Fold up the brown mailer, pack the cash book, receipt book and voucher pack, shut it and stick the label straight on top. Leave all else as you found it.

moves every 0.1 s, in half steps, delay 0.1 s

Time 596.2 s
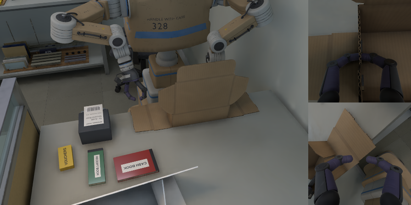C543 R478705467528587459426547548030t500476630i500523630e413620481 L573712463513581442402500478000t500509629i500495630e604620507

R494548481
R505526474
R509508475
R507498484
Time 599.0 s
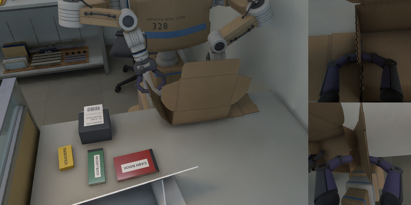C543 R500681458533590471406532494031t500476630i500524631e424605479 L573712463513580442402499478000t500509629i500495631e605620507

R588476505494476496500i500497499e563490489
R580492504497486488500
R564506504502496480500
R548516502505500474500
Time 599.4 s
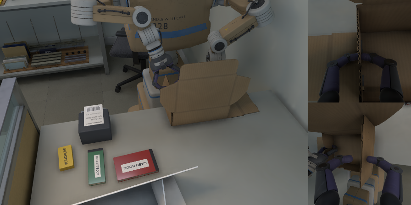C543 R517678459541588475409536480030t500476630i500523631e436603476 L573712463513580442402500478000t500509629i500495630e604620507

R536522498506500472500
R524526496506500472500
R510526494504500477500
R486528493
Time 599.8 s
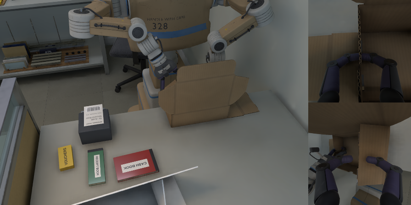C543 R524683458556580478417553482029t500476630i500521629e433613474 L573712463513580442402500479000t500509629i500495630e604620507

R465530493 Lt500483487
R454532493499500503500i500503502
R451536492i500504503
R465536493500500504500i500506504
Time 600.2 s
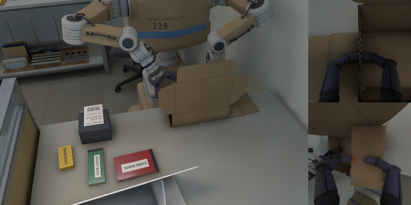C543 R518688456558578478419555482026t500475630i500518628e425619475 L573712463513580442402500479000t500509629i500495630e604620507

R483534496500500504500t500501500i500506503
R497532497493502516500i500507504
R504528494488504529500i500509505
R508530488483506537500i500512508
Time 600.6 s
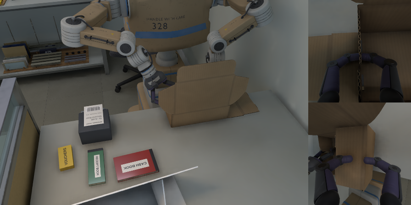C543 R514694455552581474415549481023t500476630i500516625e424622476 L573712463513580442402500479000t500509629i500495630e604620507

R512532482480506536500i500514510
R514540475475506540500i500516512e620482492
R513546469472504542500t500500502i500512509
R508536467468504537500i500498499
